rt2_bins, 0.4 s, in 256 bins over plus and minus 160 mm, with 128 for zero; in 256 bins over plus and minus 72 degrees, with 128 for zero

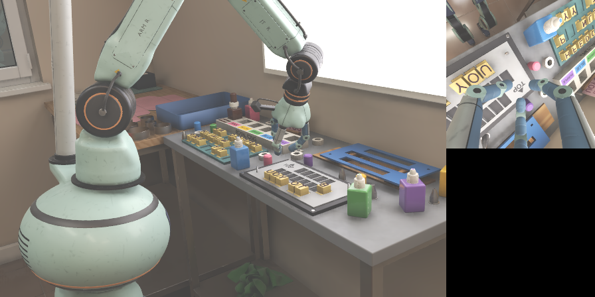R 387 -76 80, 2 44 -90, 88 43 23, 33, tips 0 -24 147, 21 13 147, -21 13 147. Base. Camera -303 -1029 471, 45 84 -31, 86 -50 -9

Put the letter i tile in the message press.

0 134 202 132 127 128 128 196 128 128 128 128 128 128 128 128 128 128 128 128
